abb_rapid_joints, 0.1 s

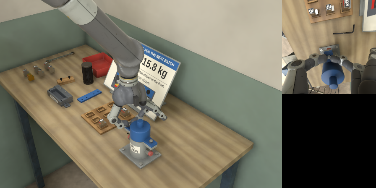R joints 50 55 22 92 -41 46 -9, 554 -328 100, 0 0 -100, 96 -28 0, 7, tips 0 -17 159, 30 123 159, 0 14 160, -30 121 160. Torso joints 928. Base. Camera -11 -1001 818, 56 61 -56, 74 -68 0
MoveAbsJ [49.9,54.5,22.4,91.9,-41.1,45.7,-8.5], vmax, fine, tool0;
g_MoveTo 7.3;
Set_thumb [0.0,-16.8,158.7];
Set_index [30.3,122.9,158.5];
Set_middle [0.0,13.8,160.2];
Set_ring [-30.3,121.4,159.5];
Set_torso [927.9];
Set_base [0.0,0.0,0.0];

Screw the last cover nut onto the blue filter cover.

MoveAbsJ [49.8,54.6,22.4,91.9,-41.1,45.7,-8.6], vmax, fine, tool0;
g_MoveTo 13.3;
Set_thumb [0.0,-19.8,158.7];
Set_index [30.3,124.5,157.5];
Set_middle [0.0,17.8,160.2];
Set_ring [-30.3,124.0,157.8];
